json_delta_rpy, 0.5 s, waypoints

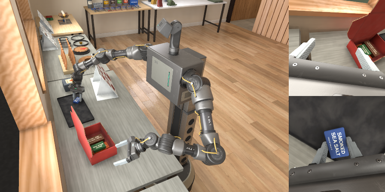R 540 -623 23, 20 18 -96, 68 -73 0, 49. L 584 250 224, 76 -45 -46, -51 -86 0, 110. Base. Camera 885 945 1125, -45 -68 -57, -84 54 3

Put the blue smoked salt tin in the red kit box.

{"right": {"position": {"x": -0.2, "y": 0.2, "z": 38.8}, "grip": 0.36}, "left": {"position": {"x": 0.2, "y": -0.2, "z": 0.5}}, "base": {"forward": 0.1, "left": 0.0, "turn_left": 0.0}}
